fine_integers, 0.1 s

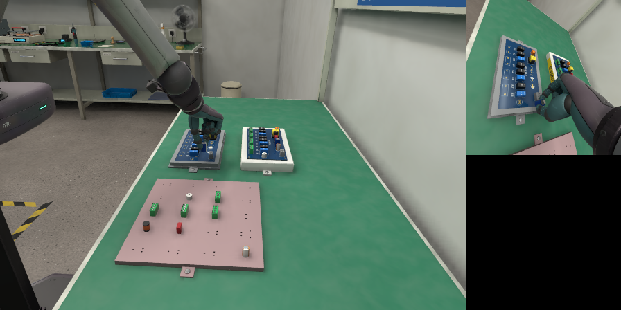R 525 192 65, 1 0 -100, 49 87 0, 3, tips 15 33 124, 16 59 126, 6 45 63, -10 42 56, -22 42 51. Base. Camera 646 -589 422, -4 89 -45, 100 6 2
52517,19239,6472,7884,30323,9,347,1480,3338,12402,1576,5898,12575,645,4472,6322,-1039,4214,5592,-2193,4165,5094,0,0,0

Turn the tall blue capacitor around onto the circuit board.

52584,21471,6589,1959,31369,7,0,1587,4441,12064,1757,4706,12106,641,4469,6305,-1061,4238,5559,-2133,4089,5114,-2,-9,0
